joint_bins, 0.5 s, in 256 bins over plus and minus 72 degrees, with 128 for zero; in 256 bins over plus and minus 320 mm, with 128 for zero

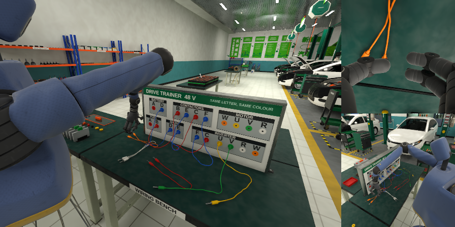R joints 107 -15 -115 89 -51 20 -16, 583 385 88, -11 14 -98, -83 -56 1, 25, tips 0 -24 159, 15 23 160, -15 23 160. Torso joints 717. Base. Camera 221 -688 642, 53 78 -34, 83 -56 1

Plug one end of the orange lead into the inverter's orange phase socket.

121 117 124 113 129 129 124 41 128 128 128 128 128 128 128 128 128 128 128 128 128
